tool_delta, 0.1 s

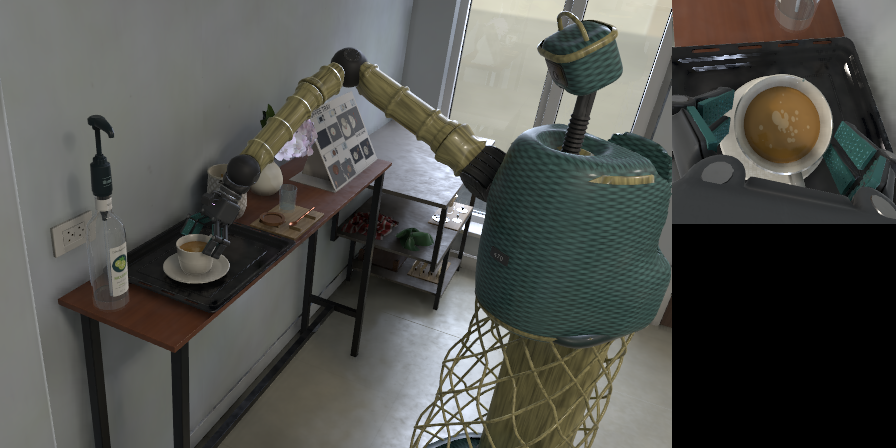R -285 798 1385, -44 82 -36, -63 0 78, 112. Base. Camera 1878, 4 45 89, 100 -10 0

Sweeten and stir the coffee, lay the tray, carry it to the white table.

R491501454501500500500 B500500500
